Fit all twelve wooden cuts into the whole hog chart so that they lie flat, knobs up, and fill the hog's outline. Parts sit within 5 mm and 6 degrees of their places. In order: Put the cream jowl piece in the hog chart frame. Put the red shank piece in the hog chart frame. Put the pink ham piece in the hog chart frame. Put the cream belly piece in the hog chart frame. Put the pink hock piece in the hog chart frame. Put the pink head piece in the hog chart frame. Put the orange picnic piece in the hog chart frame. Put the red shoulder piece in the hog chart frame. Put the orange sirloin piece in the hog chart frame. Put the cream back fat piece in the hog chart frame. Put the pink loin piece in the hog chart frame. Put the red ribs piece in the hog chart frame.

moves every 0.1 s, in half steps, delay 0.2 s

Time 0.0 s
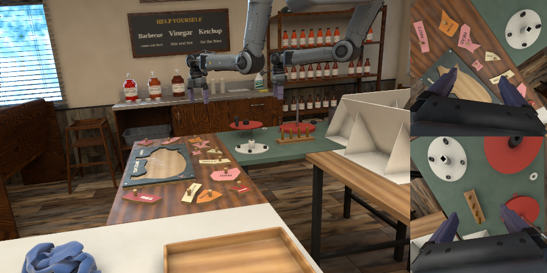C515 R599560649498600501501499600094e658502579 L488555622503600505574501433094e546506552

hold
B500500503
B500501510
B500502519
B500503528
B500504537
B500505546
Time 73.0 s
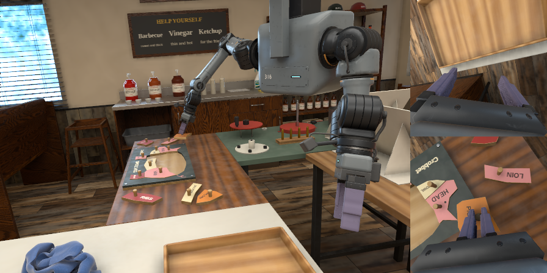C515 R456602649459590511526500597015e534483657 L562583370479593470529535589094e609582453

R466500442500536500500
R466500444500536500500
R466500444500536500500
R468500444500536500500
R468500444500538500500
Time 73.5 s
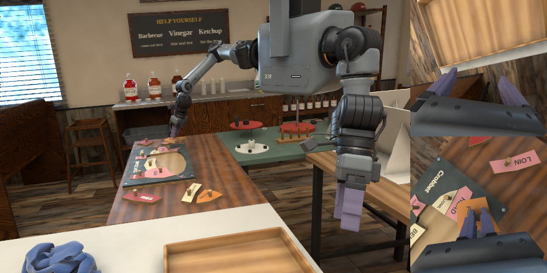C515 R447601633465590524557500582015e518492654 L562583370479593470529535589094e609581453

R468500444500538500500
R466500444500536500500
R466502444500536500500
R468502442500536498500
R468504442500536500500
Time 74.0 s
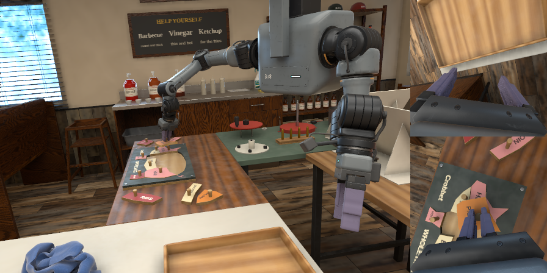C515 R437601618475590535582501557015e496501642 L562583370479593470529535589094e609581453

R470512446500534500500
R477524457500528500500
R483536470500520500500e464512447
R492534485500510500500e478506465
R496522496e490504483
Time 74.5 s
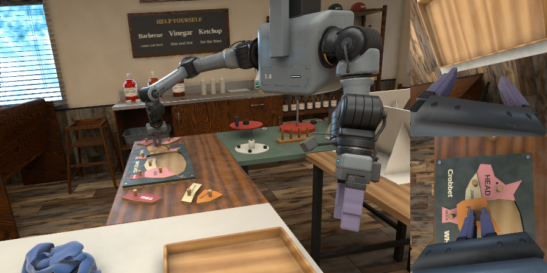C515 R429604603488591540596500528015e479509624 L562583370479593470529535589094e609581453

R500514502
hold
R500500500
hold
hold
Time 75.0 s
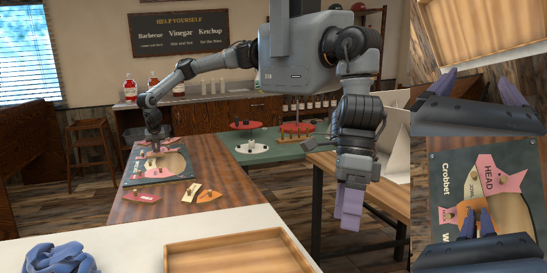C515 R428610601490591541597500524015e476510619 L562583370479593470529535589094e609581453

R502502500
R502506500
R500508500
R500508500
R500508500
R500510502
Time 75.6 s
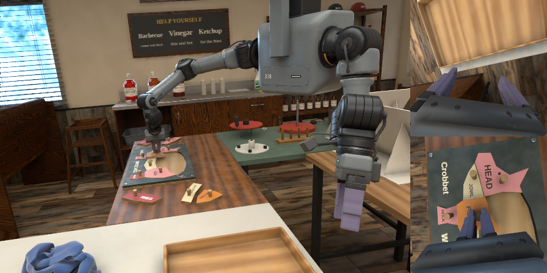C515 R428611601490591541597500524015e476511619 L562583370478593470529535589094e609581453

R496512502
R494512501500498500500
hold
hold
hold
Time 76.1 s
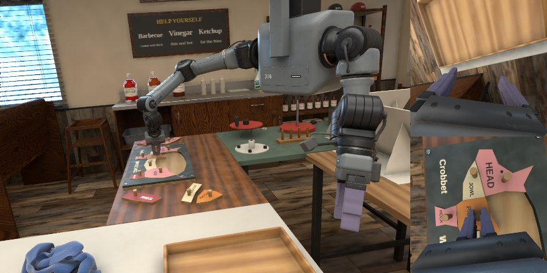C515 R427614601490591541597500524015e475512618 L562583370478593470529535589094e609581453

R498500500500500500518
hold
hold
hold
hold
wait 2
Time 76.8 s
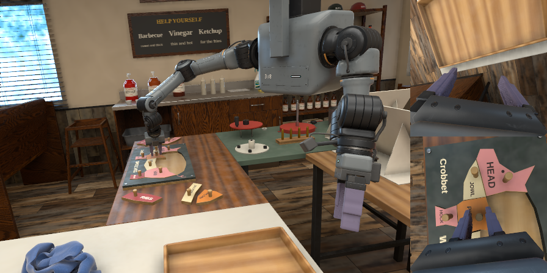C515 R427615601490591541597500525033e475512618 L562583370478593470529535589094e609581453

hold
R500478500500496500500
R499458506502492500500
R486452537502486500500
R472458567502478500500
R466476589504476502500
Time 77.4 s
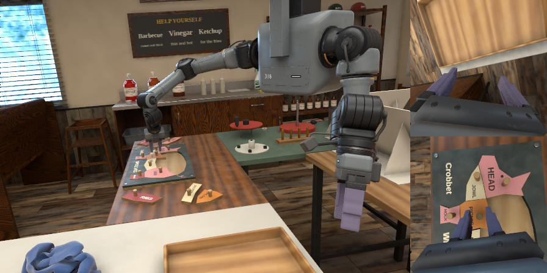C515 R427609602487590541596500529033e476510620 L562583370478593470529535589094e609581453

R463492594504474502500
R463498596504472502500
R460500598504474502500
R460500600502474502500
R460500598502474502500
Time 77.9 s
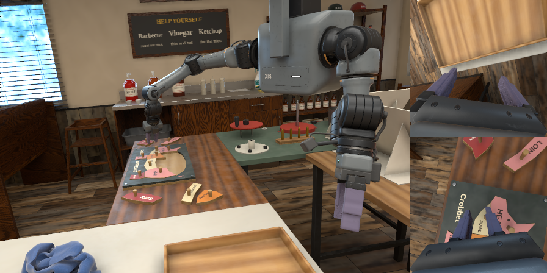C515 R417604628477589539586500551033e486505633 L562583370478593470529535589094e609581453

R462500598504472502500
R461500596502472504500
R461500596502474504500
R461500596502474504500
R461502594502474504500
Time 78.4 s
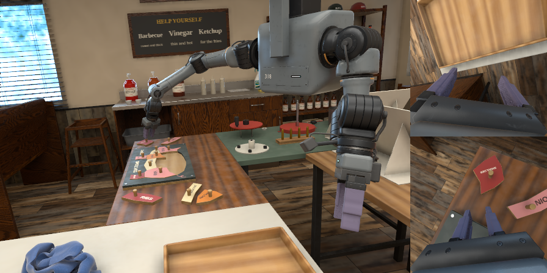C515 R406604655466588534570500571033e493503640 L562583370478593470529535589094e609581453

R463504590502474504500
R469514577502478502500
R475522558502482502500
R484526530502488502500
R495524511500494502500
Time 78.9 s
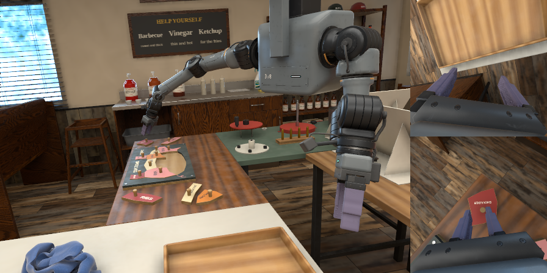C515 R397606680457586527552500586033e489508636 L562583370478593470529535589094e609581453

R500516502
hold
R500502498
hold
hold
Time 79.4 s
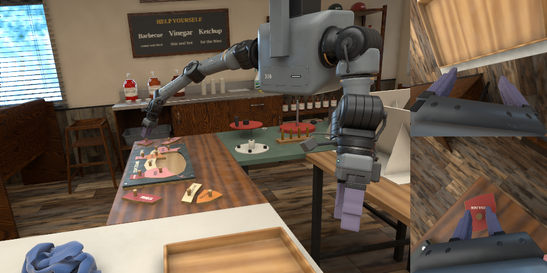C515 R396610683455586525548500588033e486515632 L562583370479593470529535589094e609581453

hold
R500516500
R500530500
R500534498
R500528500500500500468
R498516500
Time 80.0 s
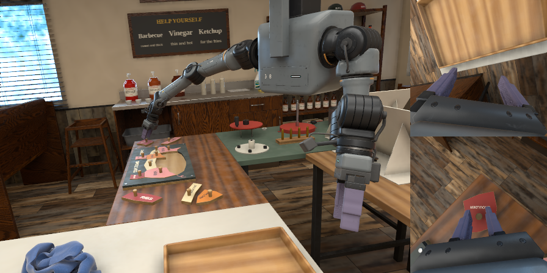C515 R396613683455586525548500588033e485518630 L562583370478593470529535589094e609581453

R500506500
R500502502
hold
hold
hold
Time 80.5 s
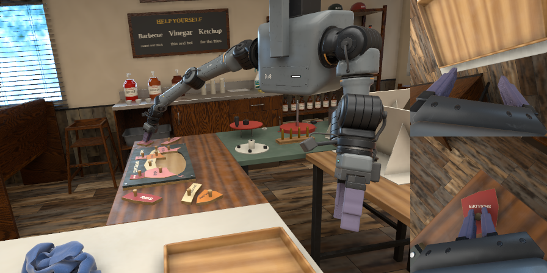C515 R396617683455586525548500588015e484523627 L562583370478593470529535589094e609581453

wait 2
R500480498
R502456496500498500500
R512438487500494500500
R522432470500490500500
R536448446500484500500
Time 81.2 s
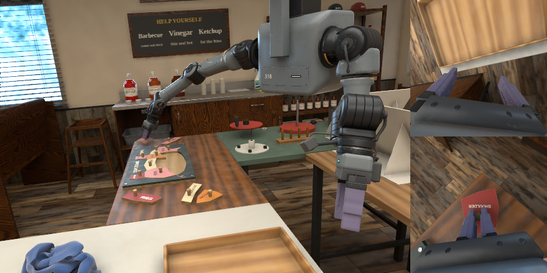C515 R396611682454586525547500588015e486517631 L562583370478593470529535589094e609581453

R551472423498476498500
R558488412498474500500
R559496410498472500500
R559500410498472500500
R561502410500472500500e544480523
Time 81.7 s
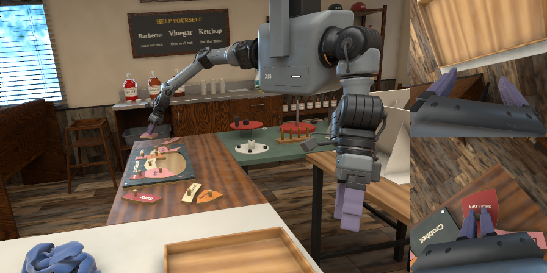C515 R409601663450585516529500596015e503498647 L562583370478593470529535589094e609581453

R561502410500472500500
R561502410498472500500
R560502412498472500500
R558500412498472500500
R561500410500472500500
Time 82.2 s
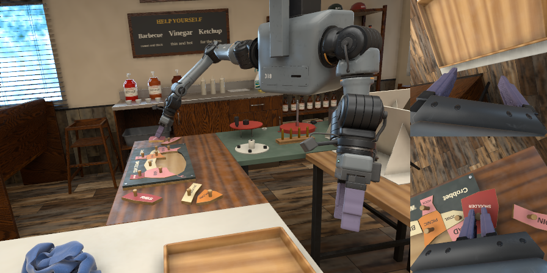C515 R425601638448585502503500600015e515491652 L562583370478593470529535589094e609581453

R561500410500472500500e519492506
R561502410498472498500
R558504414498472498500
R546518433500478500500
R529538457500486500500
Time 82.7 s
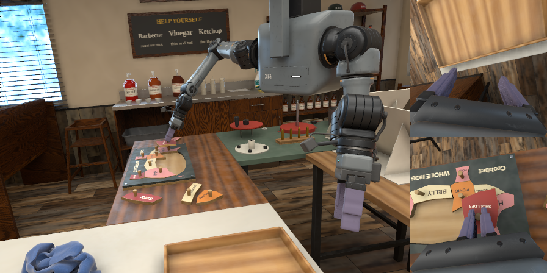C515 R442601613450586488476500597015e519488654 L562583370479593470529535589094e609581453

R514538480
R505528494
R500518500
hold
R500502500
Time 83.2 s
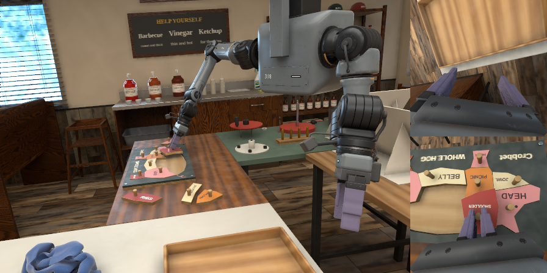C515 R448609604451586483467500595015e514490652 L562583370479593470529535589094e609581453

hold
hold
R502498500500498502500
R502498502
R502500502498500502500
R500504500
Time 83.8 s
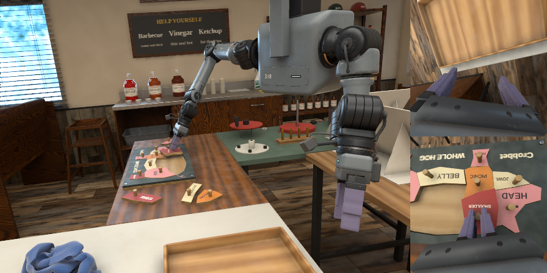C515 R448610604451585483467500594015e514491652 L562583370478593470529535589094e609581453

R500506500500500500500
R500508500
R500510500
R500512500
R498512502
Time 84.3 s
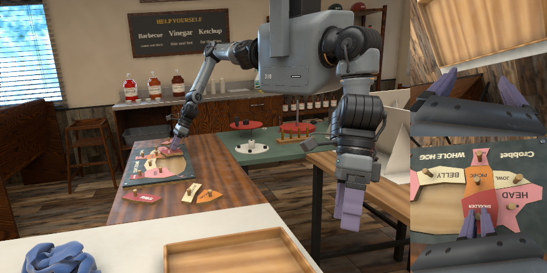C515 R448611605450585482467500594015e513491652 L562583370478593470529535589094e609581453

R498510502
hold
hold
R500500502
hold
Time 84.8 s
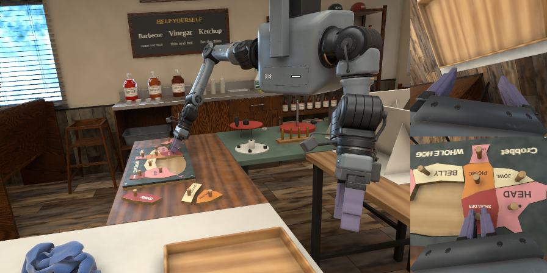C515 R448614605451585482467501594015e511493651 L562583370478593470529535589094e609581453

hold
hold
hold
R500500504
hold
hold
R500500504500500500517
hold
R500500504502500500500
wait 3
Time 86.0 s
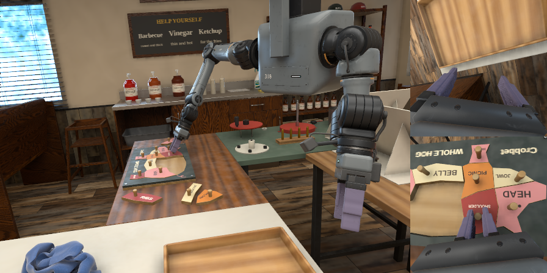C515 R448614605451585482467500594027e511493651 L562583370478593470529535589094e609581453

hold
hold
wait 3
R500500498
hold
R500500498
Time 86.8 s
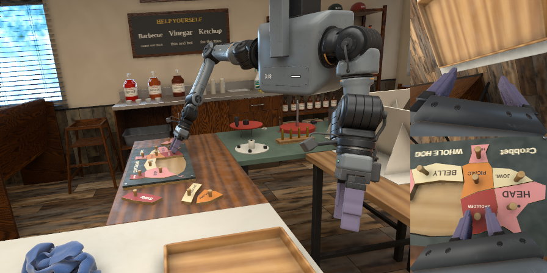C515 R448614605450585482467500594032e511493651 L562583370478593470529535589094e609581453

hold
hold
R500478500
R503458494e533482514
R514454467500498498500
R526462435500498496500
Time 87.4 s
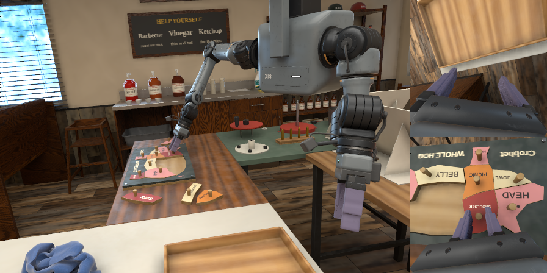C515 R448611604450585482467500594032e512492652 L562583370478593470529535589094e609581453

R532478413500498496500
R535492403502496496500
R540500402
R539502404500498496500
R539500404500498496500
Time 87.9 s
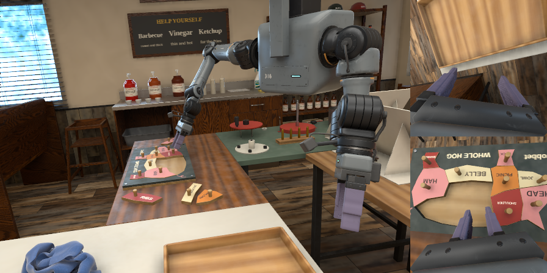C515 R456604584453587482464500593032e512492651 L562583370479593470529535589094e609581453

R537500404502498496500
R537500404502496496500
R538500402500496496500
R537502404500498496500e418552410
R539500404502498496500e414554389
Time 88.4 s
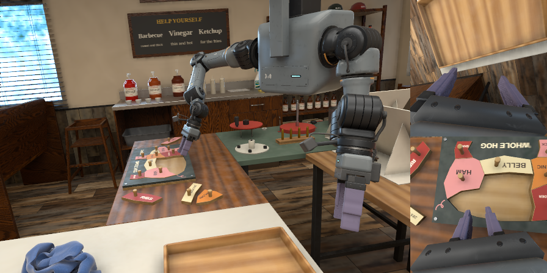C515 R466604557457588482462500592032e494504641 L562583370479593470529535589094e609581453

R537498404e420554372
R539502404502498496500e430550357
R538502402502498496500e439534344
R539502404502498496500e449504335
R539502404502498496500e461476332
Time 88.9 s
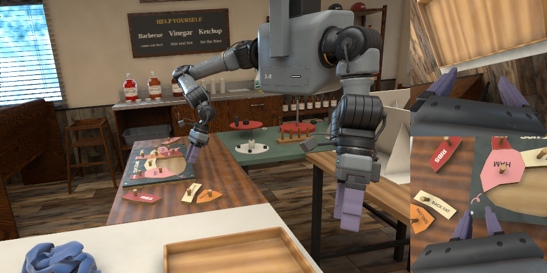C515 R477604529460590482459501591032e472519610 L562583370479593470529535589094e609581453

R537500406502498496500e481460335
R539500404502498496500e494450342
R539502404502498496500e511448350
R539502404502498496500e526446360
R539504410502498496500e534462383
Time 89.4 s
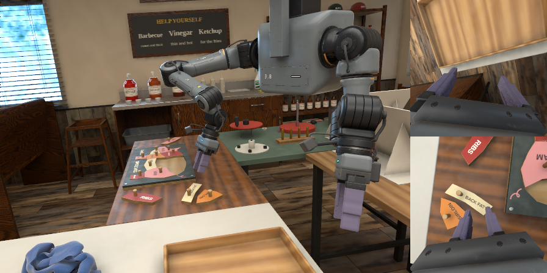C515 R487604502463591482457500590032e463512565 L562583370479593470529535589094e609581453

R531514423502498496500e531494419
R525524444e522516450
R516524470500498498500e515518474
R505520489
R500514498
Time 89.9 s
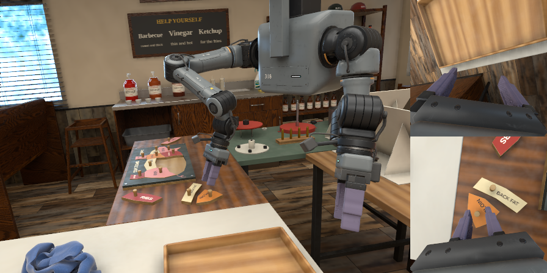C515 R495608481466593484456500590032e471507536 L562583370479593470529535589094e609581453

hold
hold
R500500500
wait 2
R500516500
R500530500
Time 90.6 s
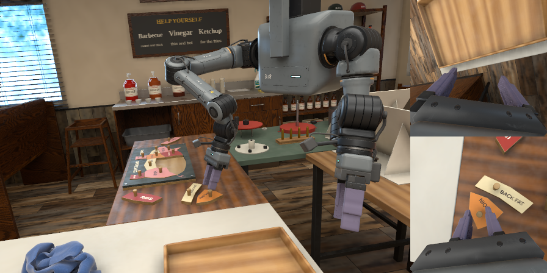C515 R495610481466593483456500590032e472509535 L562583370478593470529535589094e609581453

R500532500
R500526500500500500468
R500516500
R500508500
hold
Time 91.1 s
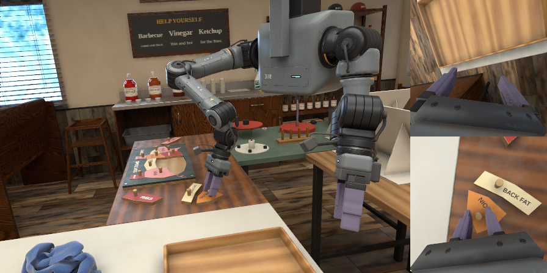C515 R495617481466593484456500590032e473513535 L562583370478593470529535589094e609581453

hold
hold
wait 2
R500480500
R497458506500498500500
R487444523500492500500
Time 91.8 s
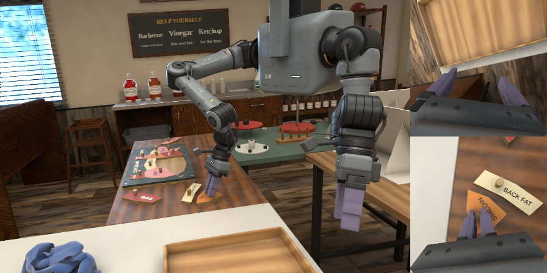C515 R495618481466593484456500590015e473514535 L562583370478593470529535589094e609581453

R477438542500486500500
R464456564500478500500
R459480580500472500500e460466618
R458494586500470500500e468476635
R456498586500470500500e481484649
